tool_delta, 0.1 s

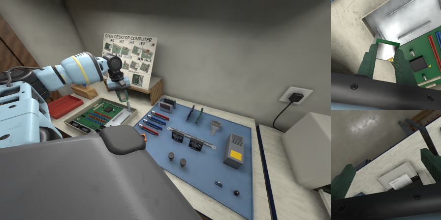R 402 108 -229, 0 100 0, -66 0 75, 110. L -250 384 543, 1 100 0, -93 1 -37, 29. Base. Head 49 41. Camera 508, 0 66 75, 100 0 0

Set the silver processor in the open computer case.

R500500501500500500500 L485524500499500482471 B500500500 E499500
